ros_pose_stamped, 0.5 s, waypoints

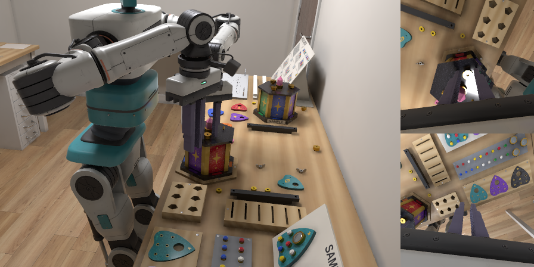R 349 -389 287, 0 0 -100, -48 -88 0, 16. L 344 -82 157, 0 0 -100, -87 -50 0, 34. Base. Camera 471 -1092 683, -13 88 -46, 99 17 4
right_pose: {position: {x: 0.3491, y: -0.3893, z: 0.2871}, orientation: {x: 0.969, y: -0.247, z: 0.001, w: 0.001}}
right_gripper: {position: 0.0158}
left_pose: {position: {x: 0.3441, y: -0.0815, z: 0.1571}, orientation: {x: -0.866, y: 0.500, z: 0.000, w: 0.001}}
left_gripper: {position: 0.0344}
base: {forward: 0.0000, left: 0.0000, turn_left: 0.000}

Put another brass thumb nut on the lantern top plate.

left_pose: {position: {x: 0.3443, y: -0.0813, z: 0.2147}, orientation: {x: -0.866, y: 0.500, z: 0.000, w: 0.001}}
base: {forward: 0.0000, left: -0.0001, turn_left: 0.000}
